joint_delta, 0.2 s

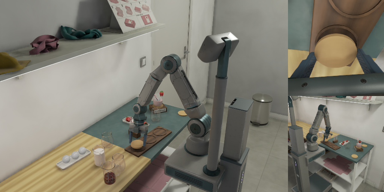R joints 4 25 14 130 19 27 -112, 420 112 52, -5 25 -97, -97 -23 -1, 83. Torso joints 529. Base. Camera -399 1248 1015, 51 -76 -42, -84 -55 -2

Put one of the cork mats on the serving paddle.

R506514503497500496490496
